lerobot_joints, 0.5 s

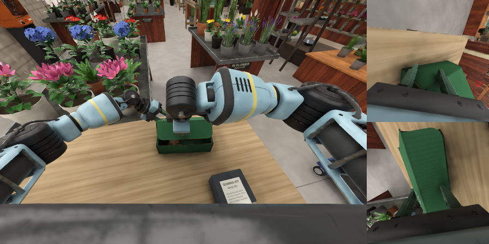R joints 108 14 -85 108 -115 95 0, 467 9 181, 37 2 -93, -93 -3 -37, 62. L joints 89 30 -79 67 -68 56 -156, 604 90 55, 5 -71 -71, 4 -70 71, 49. Torso joints 441. Base. Head 0 50. Camera 171 0 548, 64 0 -77, 0 -100 0
{"right_j1.pos": 107.7, "right_j2.pos": 13.8, "right_j3.pos": -85.3, "right_j4.pos": 108.4, "right_j5.pos": -115.4, "right_j6.pos": 94.9, "right_j7.pos": 0.2, "right_grip.pos": 57, "left_j1.pos": 89.0, "left_j2.pos": 29.9, "left_j3.pos": -78.9, "left_j4.pos": 66.8, "left_j5.pos": -67.6, "left_j6.pos": 55.5, "left_j7.pos": -156.3, "left_grip.pos": 45, "t1.pos": 440.6, "forward.pos": 0.0, "left.pos": 0.0, "turn_left.pos": 0.0, "pan.pos": 0.1, "tilt.pos": 49.9}

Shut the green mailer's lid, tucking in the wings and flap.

{"right_j1.pos": 103.3, "right_j2.pos": 13.6, "right_j3.pos": -89.5, "right_j4.pos": 104.6, "right_j5.pos": -121.2, "right_j6.pos": 89.8, "right_j7.pos": -1.4, "right_grip.pos": 56, "left_j1.pos": 89.0, "left_j2.pos": 30.0, "left_j3.pos": -78.9, "left_j4.pos": 66.9, "left_j5.pos": -67.6, "left_j6.pos": 55.5, "left_j7.pos": -156.3, "left_grip.pos": 45, "t1.pos": 440.5, "forward.pos": 0.0, "left.pos": 0.0, "turn_left.pos": 0.0, "pan.pos": 0.1, "tilt.pos": 49.9}
